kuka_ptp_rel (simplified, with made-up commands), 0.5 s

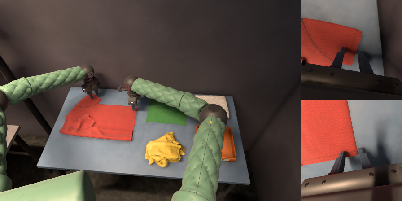R joints 80 20 -97 78 82 -78 -31, 874 6 26, 0 0 -100, 100 0 0, 36. L joints 88 35 -111 72 95 -68 -85, 943 288 25, -1 0 -100, 86 -51 0, 36. Torso joints 682. Base. Camera 57 -187 1097, 63 7 -77, 10 -100 -1

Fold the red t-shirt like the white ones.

R: PTP_REL {A1 -0.22, A2 -0.37, A3 -1.05, A4 -0.70, A5 0.15, A6 1.13, A7 -0.15}
L: PTP_REL {A1 -0.92, A2 -0.28, A3 0.00, A4 -0.74, A5 -0.25, A6 0.64, A7 -0.31}
